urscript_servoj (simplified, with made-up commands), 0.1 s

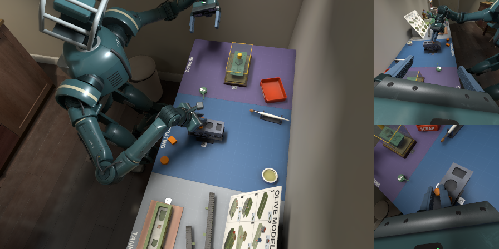R joints 69 48 -55 107 -99 72 10, 523 -130 915, 40 51 -76, 71 -69 -10, 16. L joints 49 55 -12 95 -54 88 -64, 449 246 1048, 11 -93 -34, -95 0 -32, 110. Torso joints 255. Base. Camera 690 -667 1849, -20 46 -87, 96 25 -9
right: servoj([1.2065, 0.8405, -0.9588, 1.8754, -1.7258, 1.2522, 0.1686])
right: rq_move(219)
left: servoj([0.8536, 0.9672, -0.2065, 1.6633, -0.9369, 1.5342, -1.1239])
left: rq_move(0)
set_torso([0.255])
set_base([0.000, 0.000, 0.0000])

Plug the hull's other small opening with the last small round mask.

right: servoj([1.1799, 0.8627, -0.9570, 1.9191, -1.7833, 1.1961, 0.1685])
right: rq_move(225)
left: servoj([0.8547, 0.9664, -0.2074, 1.6621, -0.9374, 1.5348, -1.1238])
